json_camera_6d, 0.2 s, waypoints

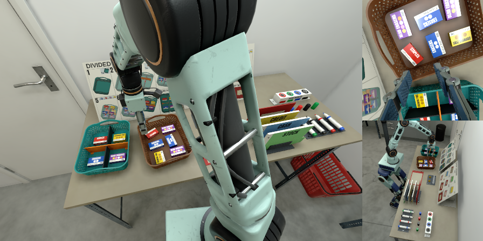R -161 18 652, -1 66 75, 27 72 -64, 49. Base. Camera 615, 0 -66 -75
{"arm": {"position": [-0.161, 0.018, 0.652], "rotation": [0.962, -0.200, 0.184, 0.271, 0.721, -0.637], "gripper": 0.049}, "base": [0.000, 0.000, 0.000]}

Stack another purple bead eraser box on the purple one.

{"arm": {"position": [-0.110, -0.004, 0.672], "rotation": [0.955, -0.221, 0.198, 0.296, 0.715, -0.633], "gripper": 0.049}, "base": [0.000, 0.000, 0.000]}
